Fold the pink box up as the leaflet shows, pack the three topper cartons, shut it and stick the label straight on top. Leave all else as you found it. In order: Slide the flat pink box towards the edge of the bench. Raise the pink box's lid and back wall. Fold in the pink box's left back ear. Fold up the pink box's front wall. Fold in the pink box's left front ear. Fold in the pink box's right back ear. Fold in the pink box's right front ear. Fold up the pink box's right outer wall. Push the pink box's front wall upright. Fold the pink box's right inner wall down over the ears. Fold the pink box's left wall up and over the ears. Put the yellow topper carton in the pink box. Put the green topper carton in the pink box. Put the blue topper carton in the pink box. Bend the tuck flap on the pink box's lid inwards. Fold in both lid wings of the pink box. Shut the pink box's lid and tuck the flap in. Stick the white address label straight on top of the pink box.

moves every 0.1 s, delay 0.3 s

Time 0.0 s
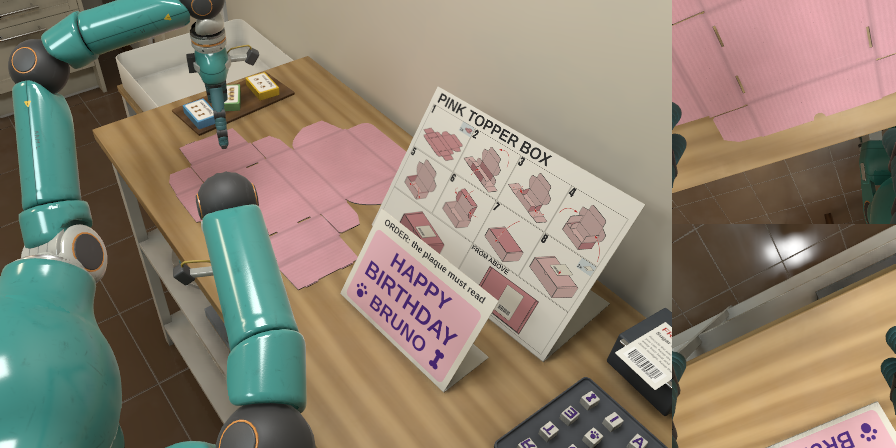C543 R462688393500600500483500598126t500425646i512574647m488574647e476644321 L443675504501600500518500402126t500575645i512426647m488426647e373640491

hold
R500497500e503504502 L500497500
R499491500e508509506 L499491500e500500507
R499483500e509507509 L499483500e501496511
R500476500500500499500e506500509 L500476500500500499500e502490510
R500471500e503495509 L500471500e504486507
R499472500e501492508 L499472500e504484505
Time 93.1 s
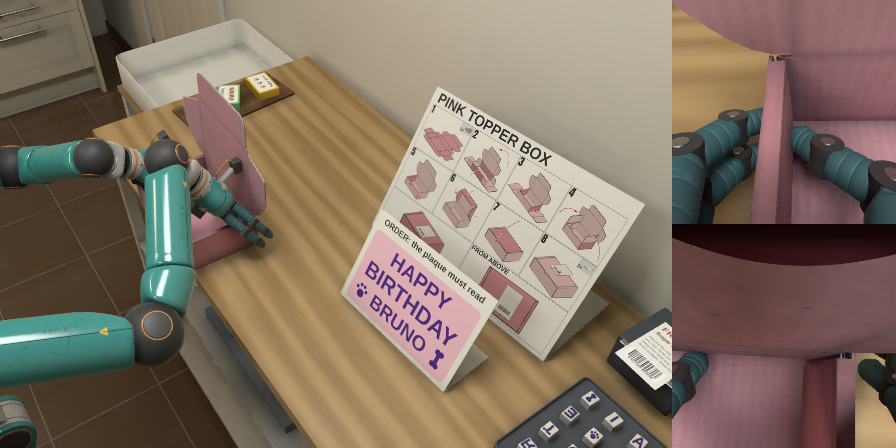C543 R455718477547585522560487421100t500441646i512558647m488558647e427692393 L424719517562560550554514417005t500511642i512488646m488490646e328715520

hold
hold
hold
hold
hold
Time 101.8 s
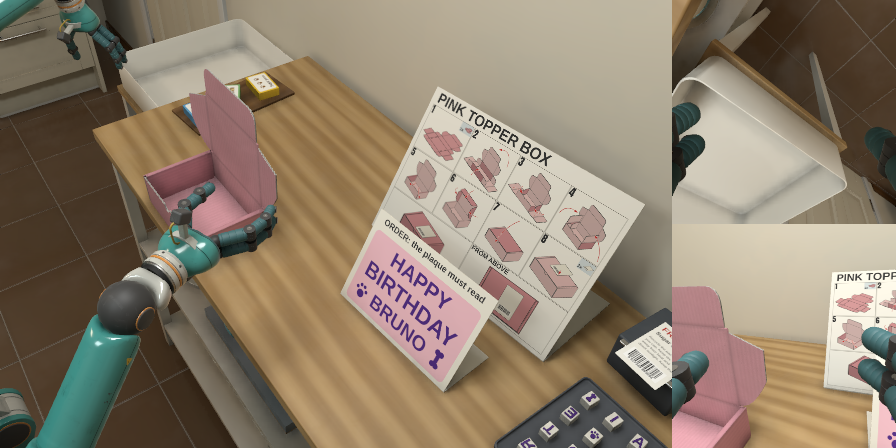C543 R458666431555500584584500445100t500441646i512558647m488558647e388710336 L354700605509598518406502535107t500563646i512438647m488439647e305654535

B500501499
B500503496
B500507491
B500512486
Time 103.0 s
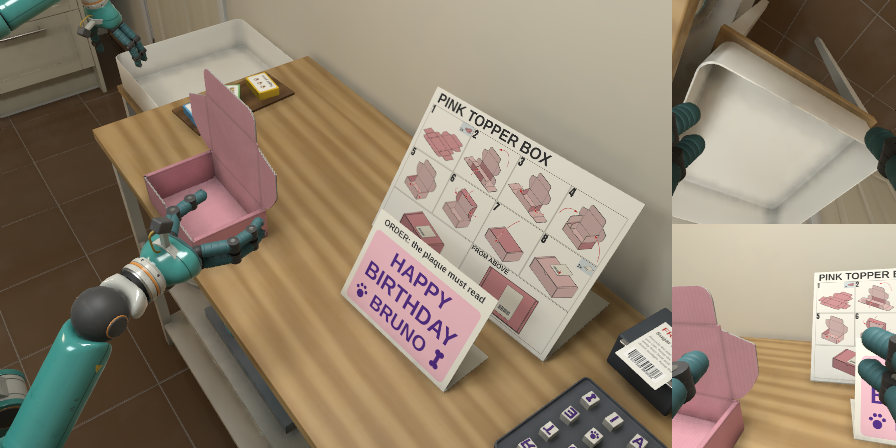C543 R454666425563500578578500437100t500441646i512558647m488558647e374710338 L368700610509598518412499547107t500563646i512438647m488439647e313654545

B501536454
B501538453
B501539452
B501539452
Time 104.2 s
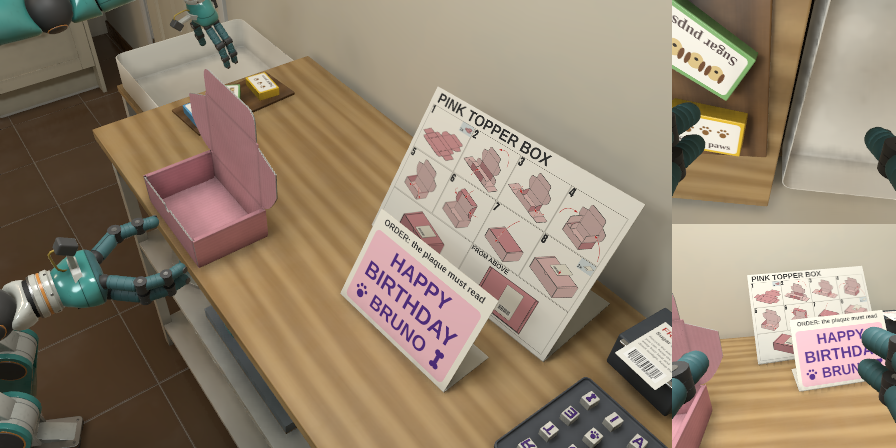C543 R431666407590500544544500410100t500441646i512558647m488558647e321710361 L430700610516598513439500579107t500563646i512438647m488439647e354654575

B500525469
B500522473
B500518478
B500514482
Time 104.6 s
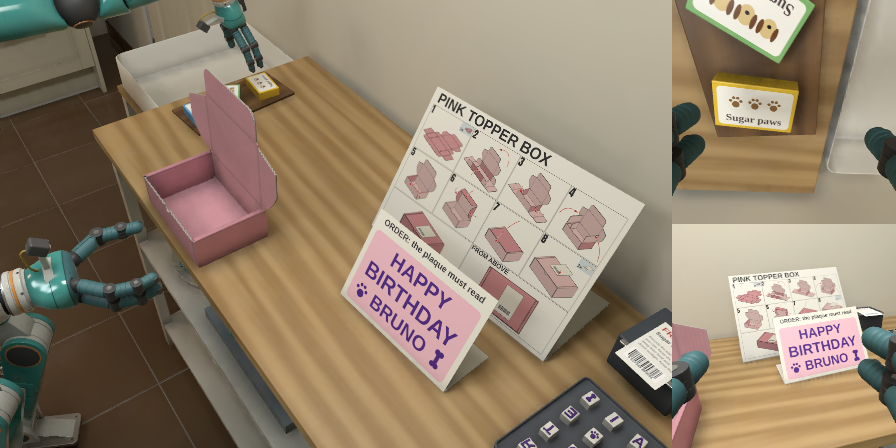C543 R425666404593500535535500407100t500441646i512558647m488558647e312710368 L443700607517598511447500585107t500563646i512438647m488439647e363654578

B500510487
B500506492
hold
hold
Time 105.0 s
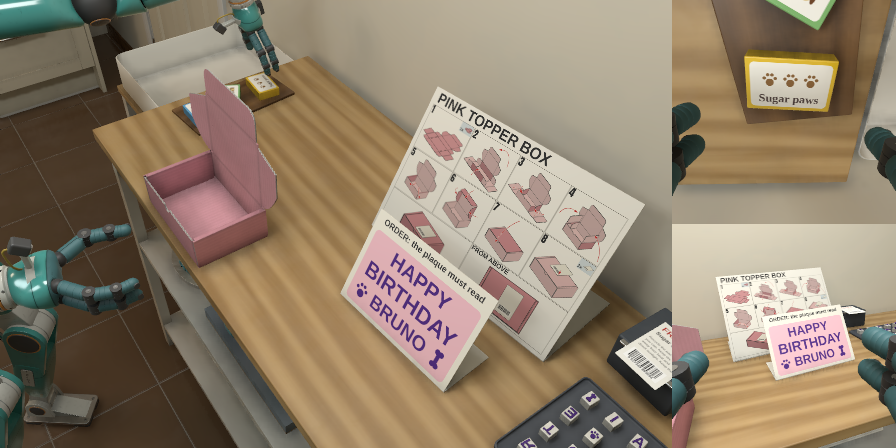C543 R420666403596500529529500404100t500441646i512558647m488558647e305710375 L453700603518598510453500588107t500563646i512438647m488439647e371654581

hold
hold
hold
L494512503t500499500
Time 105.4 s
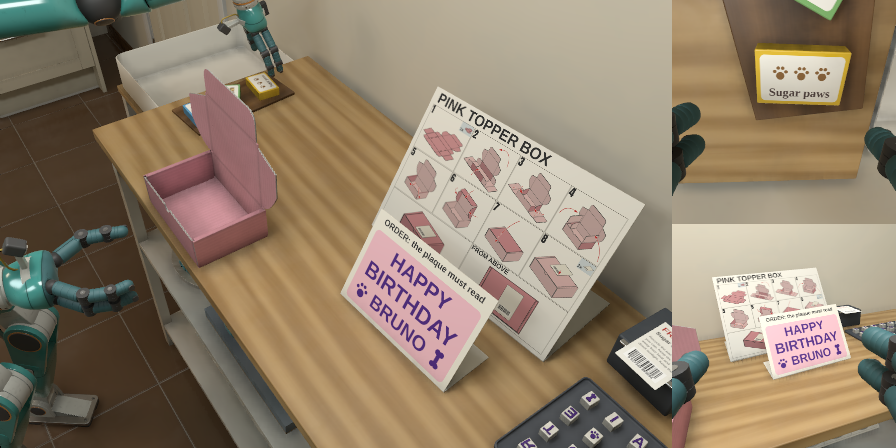C543 R419666402596500527527500404100t500441646i512558647m488558647e304710376 L455700602518598510454500589107t500563646i512438647m488439647e372654581

L489524505t500495501i500503501m500502501
L489531506500499500500t500499500i500499500m500499500
L492529504499499499500t500496500i500503500m500502500
L496527502t500493501i500505501m500505501
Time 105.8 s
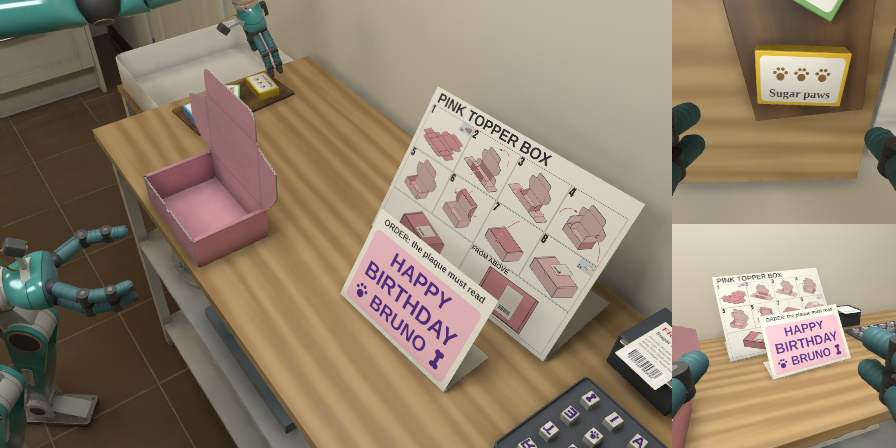C543 R419666402596500527527500404100t500441646i512558647m488558647e304710376 L454702603518598510454500589107t500563646i512438647m488439647e371656582

L499523500t500489501i500509501m500509501
L500518500t500504499i500498499m500499499
L500513500t500507499i500496499
L500506500t500509499
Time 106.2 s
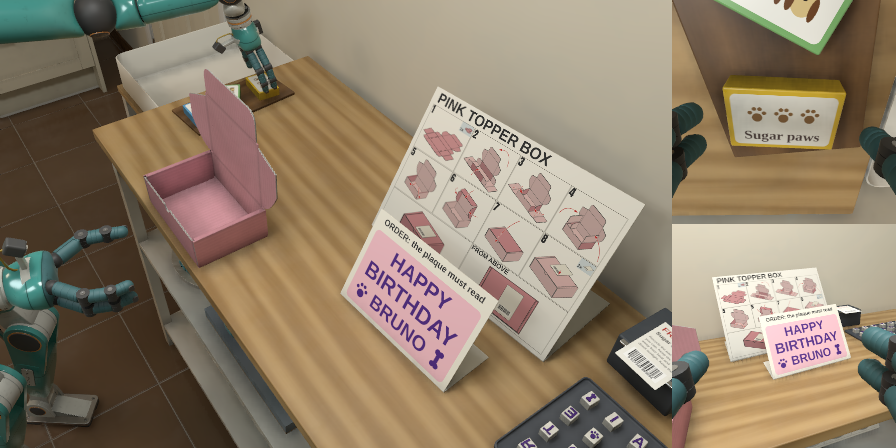C543 R419666402596500527527500404100t500441646i512558647m488558647e304710376 L450714605518598509453500588101t500558646i512441647m488440647e366664586

hold
hold
Lm500499500
Lt500493500i500504500m500505500
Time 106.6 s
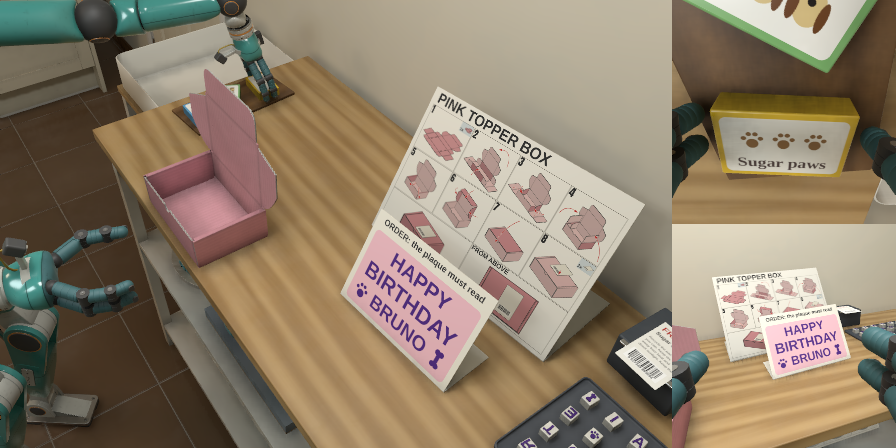C543 R419666402596500527527500404100t500441646i512558647m488558647e304710376 L450720605518598509453500588104t500561646i512440647m488440647e366667585

Lt500487500i500511500m500512500
Li500511500m500512500
Li500511500m500512500
Lt500496500i500512500m500512500
Lt500509500i500512500m500500501
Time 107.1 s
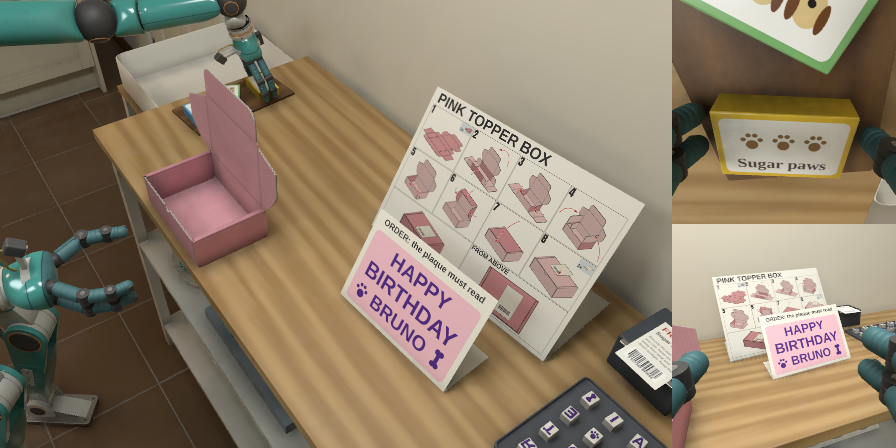C543 R419666402596500527527500404100t500441646i512558647m488558647e304710376 L450720605519598509453500588096t500556646i512443647m488444646e366667585

Lt500503500i500501500m500501500
Lt500496501i500499500m500502500
L500499501t500488501i500499500m500507500
L500491500t500491501i500504500
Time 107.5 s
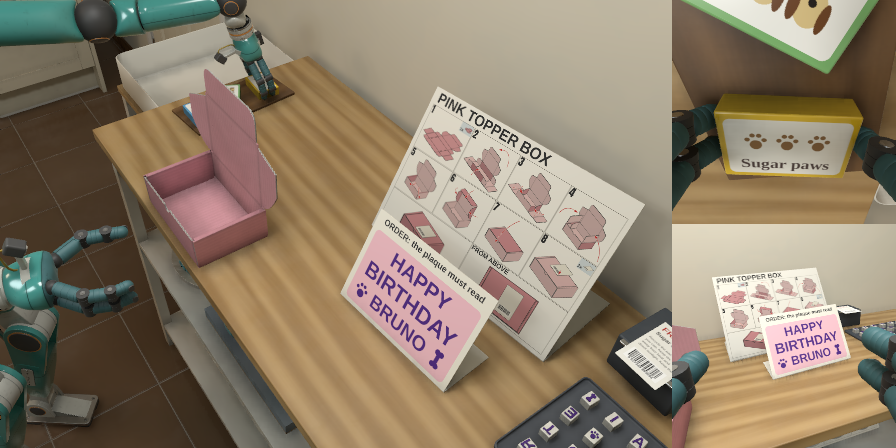C543 R419666402596500527527500404100t500441646i512558647m488558647e304710376 L450720604519598509453500588082t500553646i512454647m488454647e366667585

L500478499500501500500t500489499i500512499m500512499
L497457497500507500500t500491499
L492444493500513500500t500490499m500512499
L482453483500514500500i500509500
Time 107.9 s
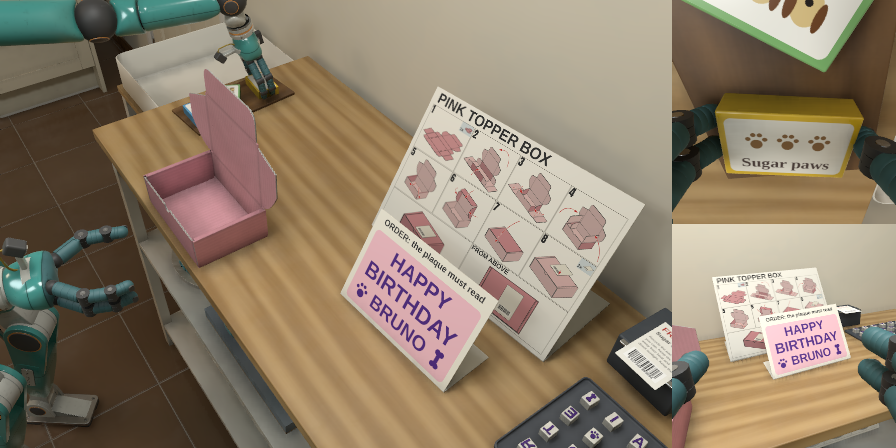C543 R419666402596500527527500404100t500441646i512558647m488558647e304710376 L450719605518598509453500588081t500552646i512453647m488454647e366666586

L471472473500513501500m500509500
L463484465500513501500
L457489459500514500500e468507527
L451495453499516501500e465495530
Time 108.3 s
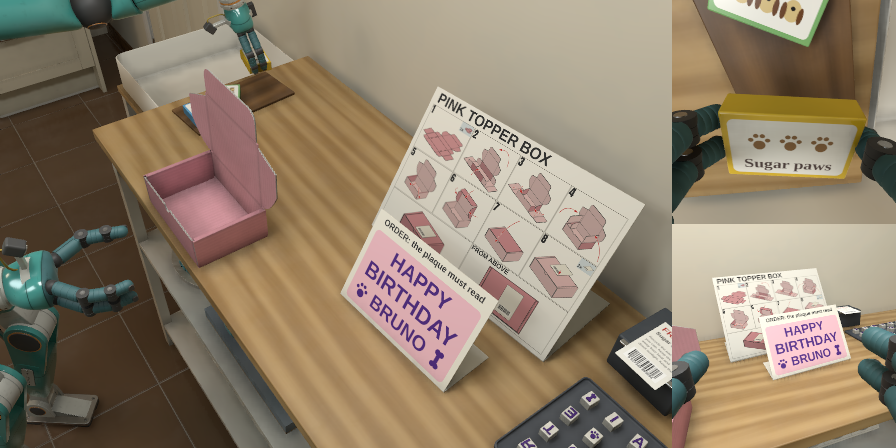C543 R419666402596500527527500404100t500441646i512558647m488558647e304710376 L447699601520598507467500594080t500553645i512456646m488456646e363661592

L449500451499516501500e466485529
L449504450499516502500e472487522
L450505449499516502500
L453504448499516501500
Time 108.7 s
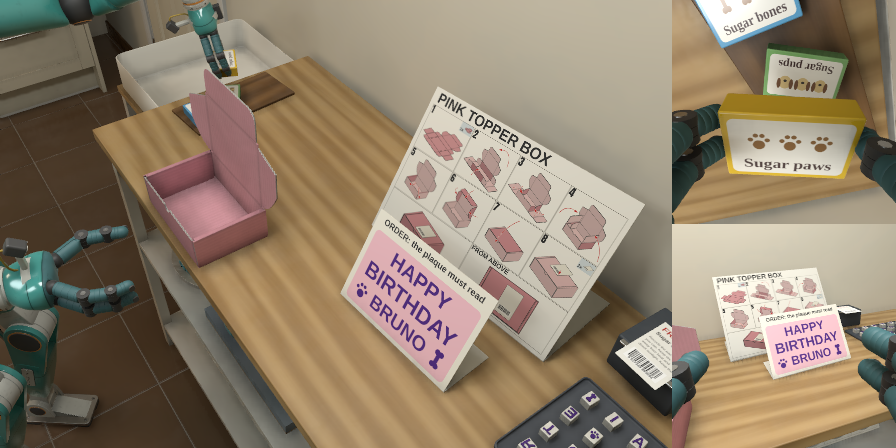C543 R419666402596500527527500404100t500441646i512558647m488558647e304710376 L426693582522598503490499600080t500552645i512456647m488456647e346662607

L457503445499517501500e497498501
L464503441498516501500e510497494
L475502436498516501500e526502484
L490504434499516502500e540506473
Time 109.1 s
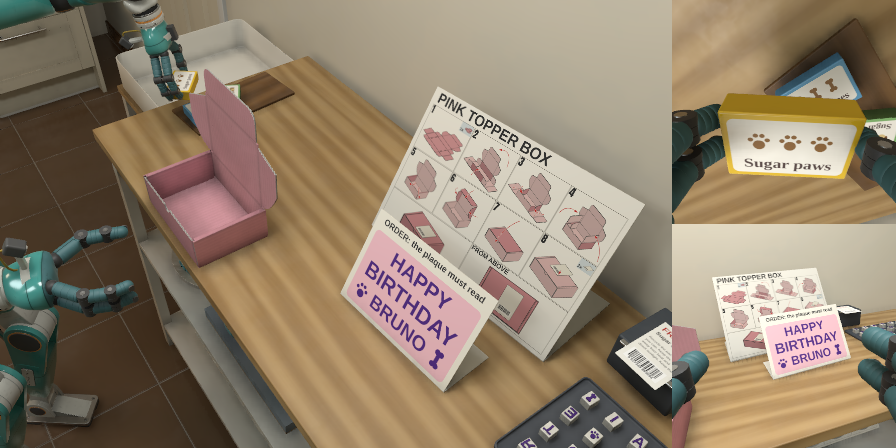C543 R419666402596500527527500404100t500441646i512558647m488558647e304710376 L405695561522598498514499599079t500552645i512456647m488456647e341660610

L510500435499517501500e548504462
L526498438499517500500e548498456
L536498441499516500500e545499451
L540496444499516500500e540499448
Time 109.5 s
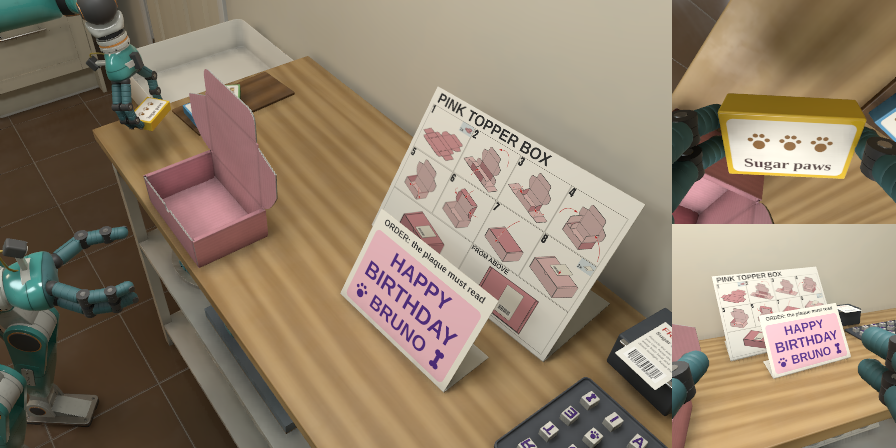C543 R419666402596500527527500404100t500441646i512558647m488558647e304710376 L397695534519598493537499593079t500552645i512456647m488456647e356661599

L543496445500516500500
L545495447500516499500
L547494448499516499500
L547500450499516499500
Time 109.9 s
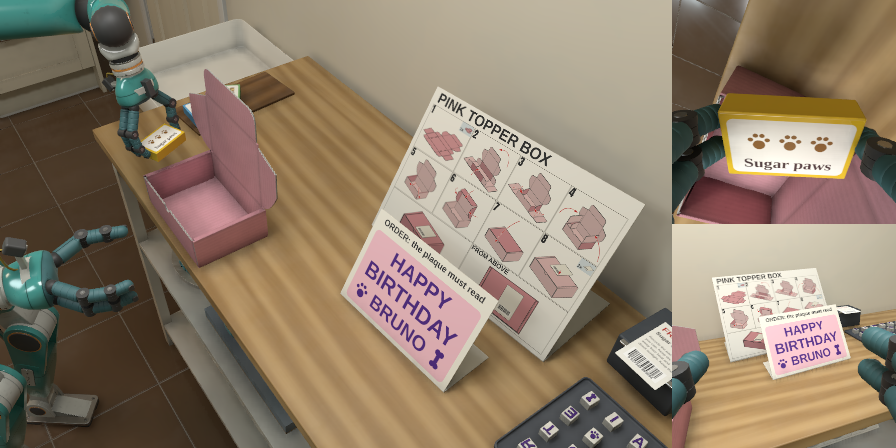C543 R419666402596500527527500404100t500441646i512558647m488558647e304710376 L412694508516598488559500581079t500552645i512456647m488456647e373660576

L545513452499517499500
L537519461499515499500
L520513479499509499500
L506504495
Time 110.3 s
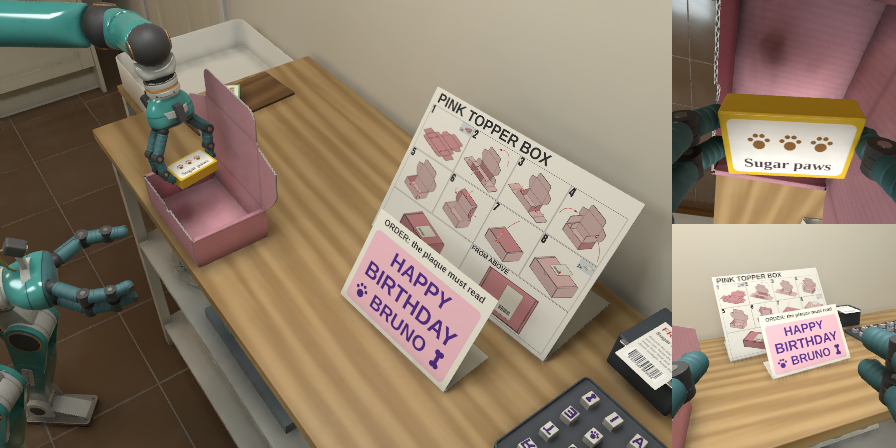C543 R419666402596500527527500404100t500441646i512558647m488558647e304710376 L428693488513598485574500567079t500552645i512456647m488456647e381657557

hold
hold
hold
hold
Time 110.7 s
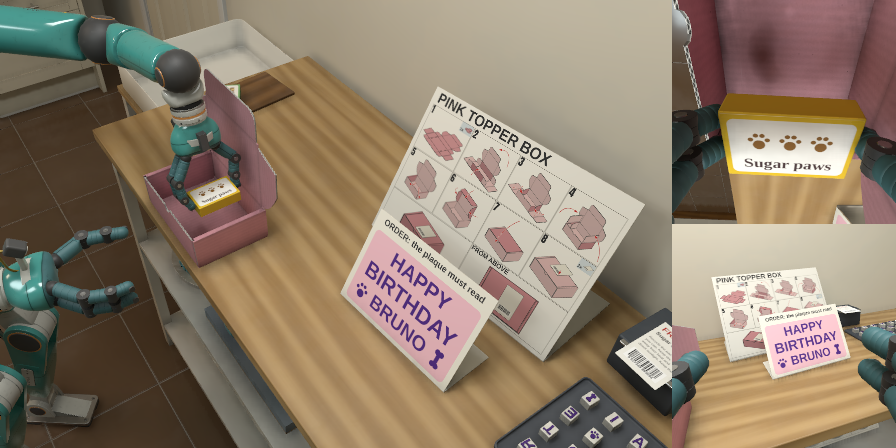C543 R419666402596500527527500404100t500441646i512558647m488558647e304710376 L437698477511598483583500555079t500552645i512456647m488456647e383656543

R500500499
hold
hold
L504511500
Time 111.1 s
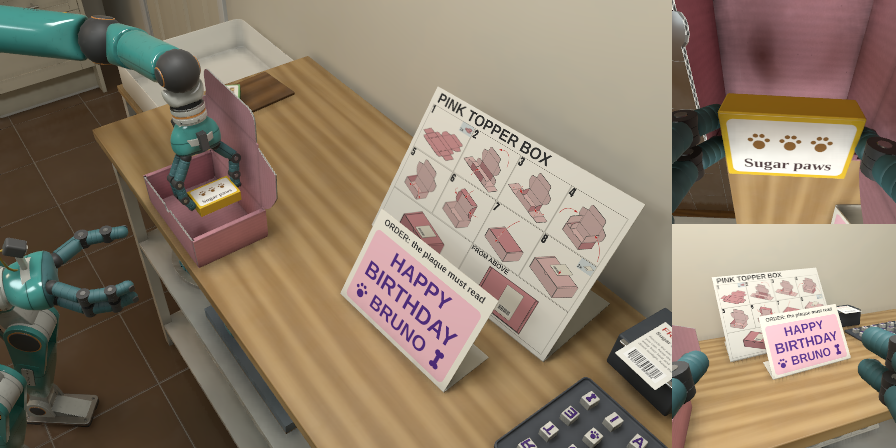C543 R419666402596500527527500404100t500441646i512558647m488558647e304710376 L437698478512598483583500555079t500552645i512456647m488456647e383656544

L507523499
L505532499
L502533499
R500500500 L500533500
L500530500
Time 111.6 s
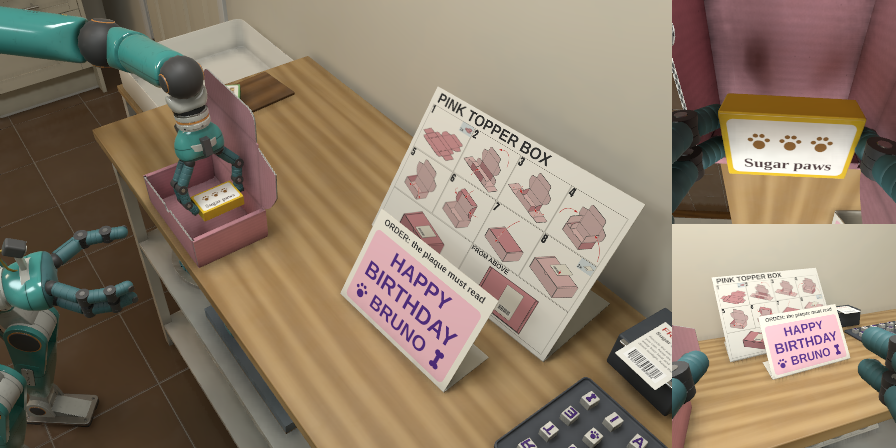C543 R419666402596500527527500404100t500441646i512558647m488558647e304710376 L439703478511598483583500555079t500552645i512456647m488456647e383658543

L500523500
L500516500
L500507500
hold
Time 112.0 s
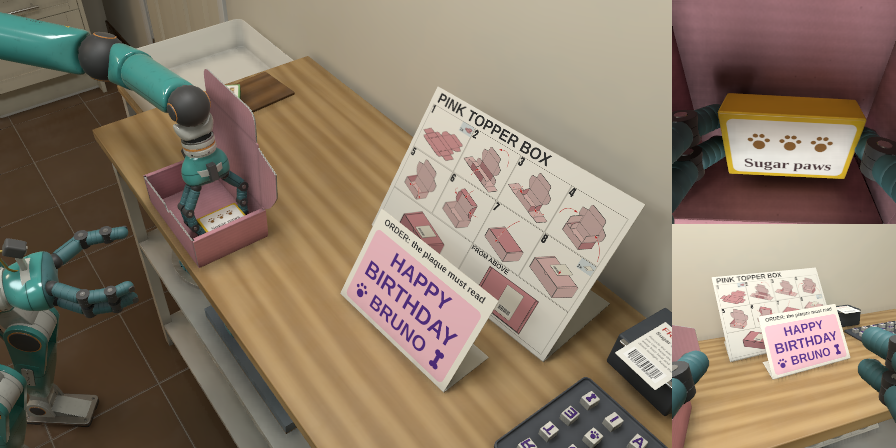C543 R419666402596500527527500404100t500441646i512558647m488558647e304710376 L439717477511598483583500555079t500552645i512456647m488456647e381665542

hold
L500500500t500494501i500504500m500505500
L500499500t500499500i500500501m500500501
Lt500502500i500498500m500498500
Lt500503500i500497500m500497500
Lt500504500i500497500m500497500
L500498500t500507500i500491500m500491500
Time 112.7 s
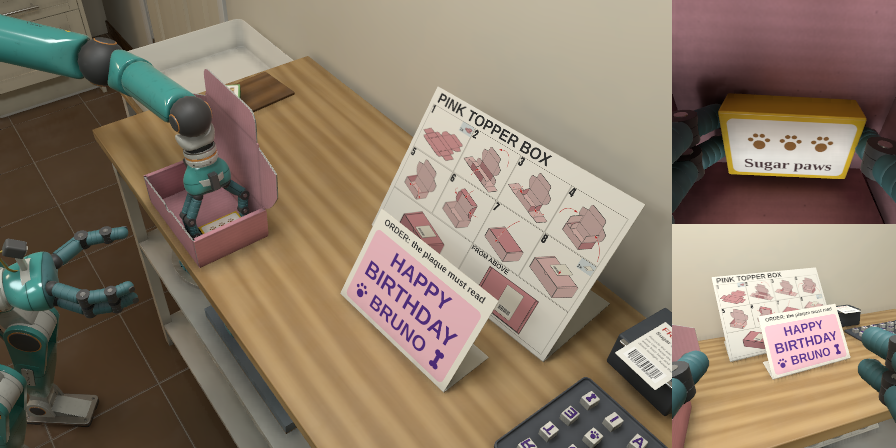C543 R419666402596500527527500404100t500441646i512558647m488558647e304710376 L439721477512598483583500555082t500553645i512455647m488455647e380667541

L500488500t500505500i500491500m500491500
L500474501t500502500
L497456501501495500500t500498500
L490446505501490500500t500497500
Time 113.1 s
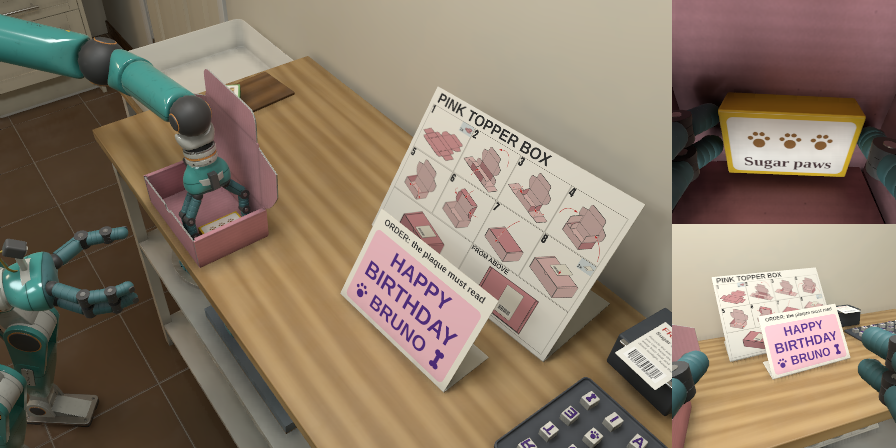C543 R419666402596500527527500404100t500441646i512558647m488558647e304710376 L439719477512598483583500555096t500560645i512447647m488447647e381666542

L476451519500488500500
L463468536500487501500e494494550
L456484547500487501500
L454495550500487501500
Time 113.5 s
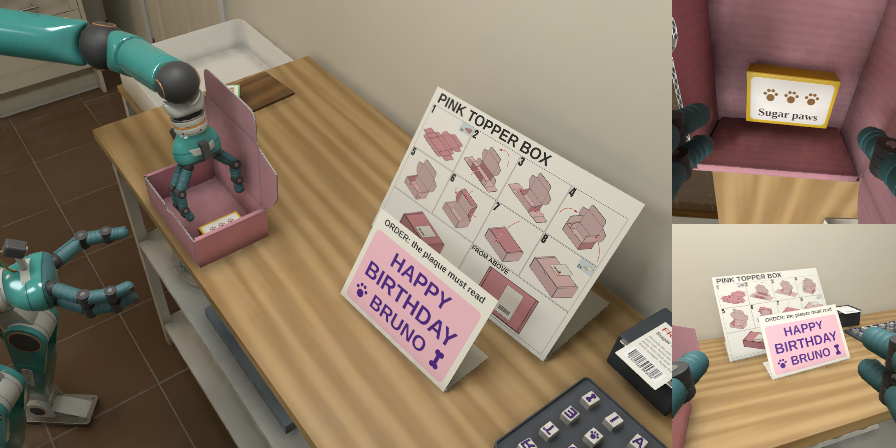C543 R419666402596500527527500404100t500441646i512558647m488558647e304710376 L435699481514598484576499565096t500557645i512444647m488444647e382659548

L453502552500487501500
L455504552500487501500
L457504554500487502500
L460503556500488502500
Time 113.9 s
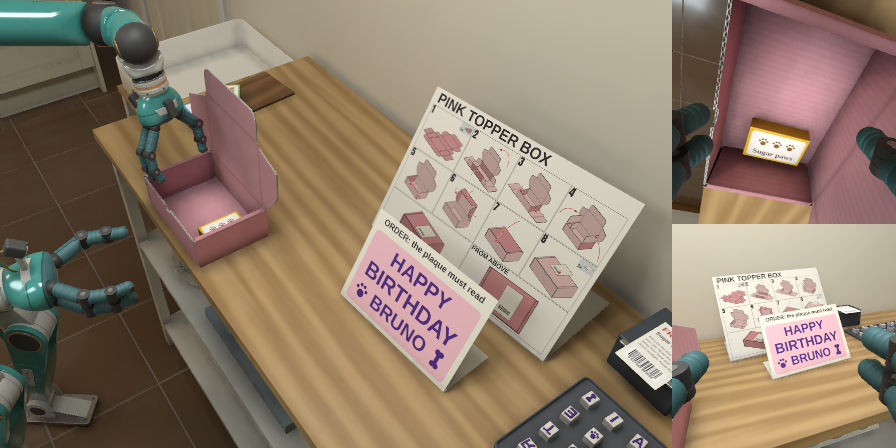C543 R419666402596500528528500404100t500441646i512558647m488558647e304710376 L416694502517598487562499578096t500557645i512444647m488444647e375661573

L465502558500488501500
L472502561500487501500
L486501563501487501500
L500500564501487501500
